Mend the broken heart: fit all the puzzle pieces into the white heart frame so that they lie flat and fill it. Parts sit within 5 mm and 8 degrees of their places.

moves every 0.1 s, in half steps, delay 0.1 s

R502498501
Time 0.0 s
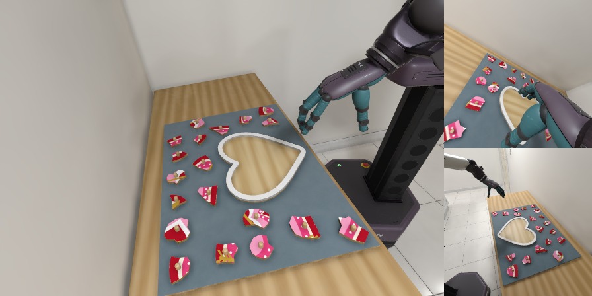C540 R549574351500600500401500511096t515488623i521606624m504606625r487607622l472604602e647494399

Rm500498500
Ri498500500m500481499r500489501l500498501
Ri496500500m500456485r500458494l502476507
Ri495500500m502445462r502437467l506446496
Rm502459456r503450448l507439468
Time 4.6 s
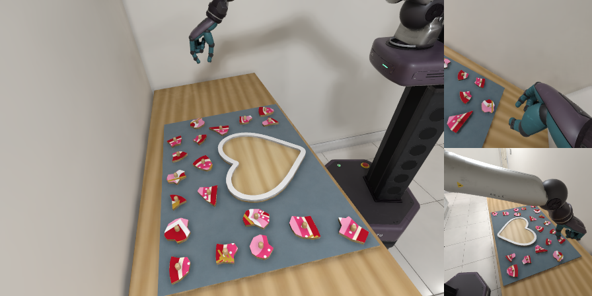C540 R473571467500600500400500497014t515527625i515567625m506544574r490540566l478539559e586497462

R500500493 B523539530
B528548536
B531554541
B532557543
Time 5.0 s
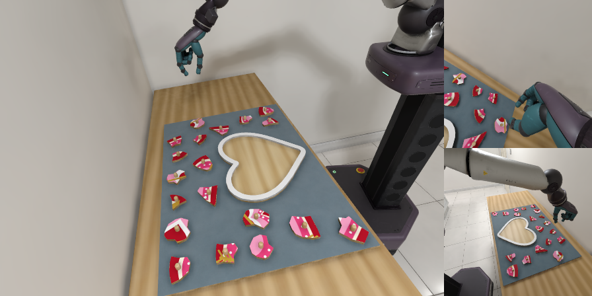C540 R461571431500600500401500486014t515527625i515567625m506544574r490540566l478539559e573498433

B532557543
B531554542
B528549538
B524542533
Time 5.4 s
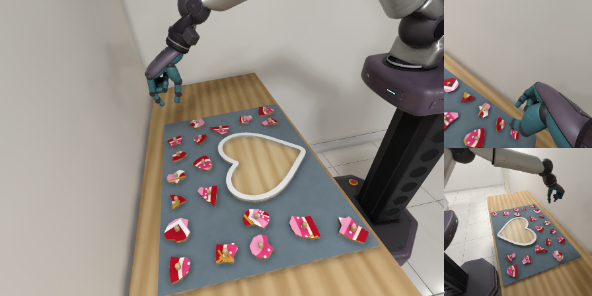C540 R453571387500600500403500476014t515527625i515567625m506544574r490540566l478539559e565497407

B519533525
B513522517
B506510508
hold
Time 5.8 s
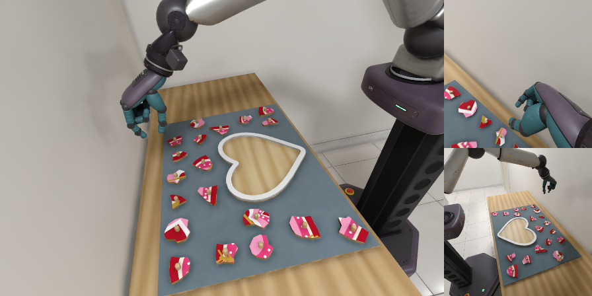C540 R450571355500600500405500468014t515527625i515567625m506544574r490540566l478539559e560497385

hold
hold
hold
hold
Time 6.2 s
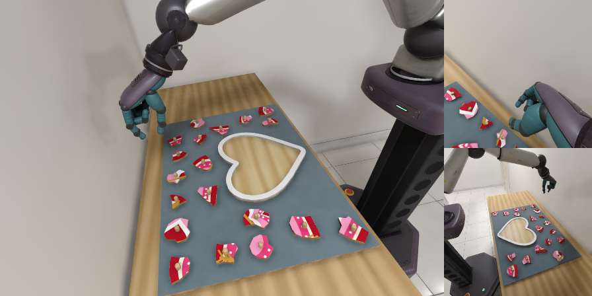C540 R450571356500600500405500468014t515527625i515567625m506544574r490540566l478539559e559497385

hold
hold
hold
R502502501
R502512501e498518499
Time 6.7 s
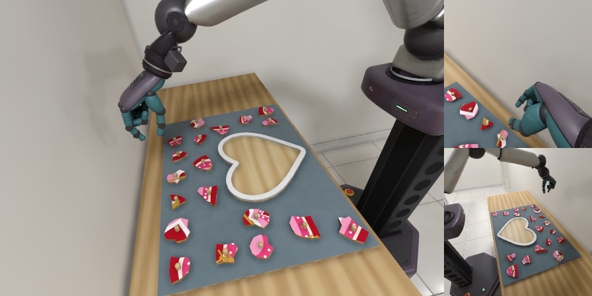C540 R450571356500600500405500468014t515527625i515567625m506544574r490540566l478539559e559497385

R502528501e498532499
R502542504e497546501
R502552504e497552501
R502558504e496556500
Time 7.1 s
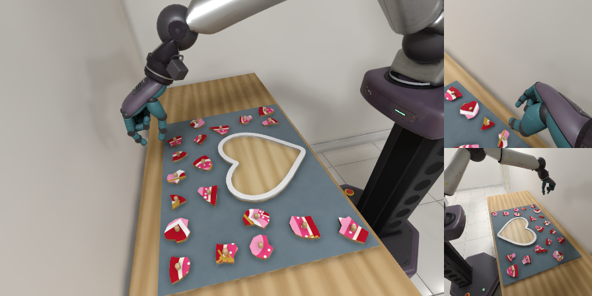C540 R450576356500600500405500468014t515527625i515567625m506544574r490540566l478539559e559501385

R502558501e496556500
R502550501e497554501
R502546501e498554499
R502546504e498554499
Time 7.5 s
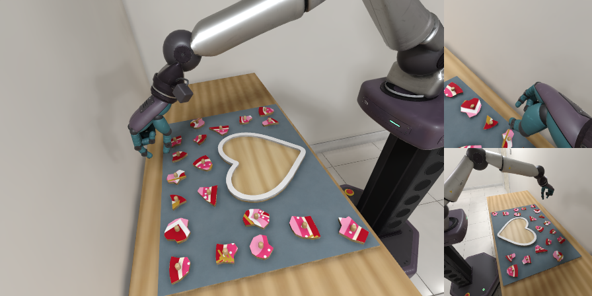C540 R450586356500600500405500468014t515527625i515567625m506544574r490540566l478539559e559511385

R502550504e498554499
R503550502e497554501
R502550501e497554501
R502550501e497554501
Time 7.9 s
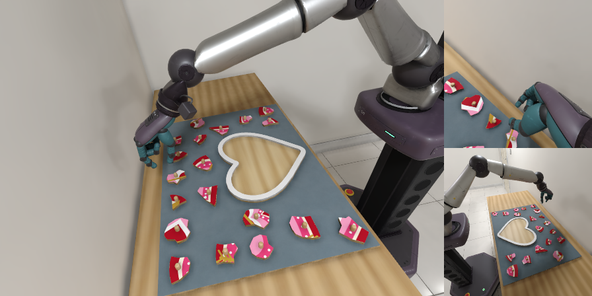C540 R450595356500600500405500468014t515527625i515567625m506544574r490540566l478539559e559520385

R501548503e498554499
R501548503e498554499
R503548502e498554499
R502550501e498554499
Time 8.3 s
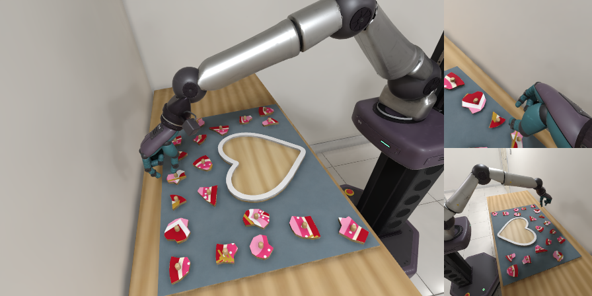C540 R450604356500600500405500468014t515527625i515567625m506544574r490540566l478539559e559529385

R503548502e498552499
R502542501e498550499
R502532501e502546501
R502518501e500534500
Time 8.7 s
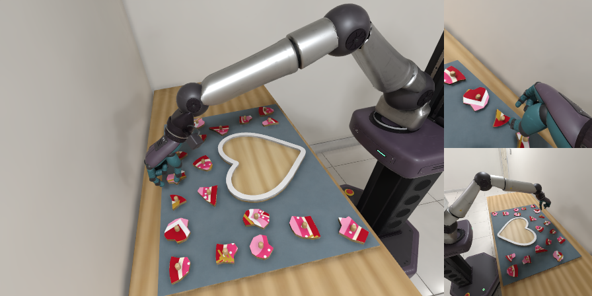C540 R450613356500600500405500468014t515527625i515567625m506544574r490540566l478539559e559538384

hold
hold
hold
hold
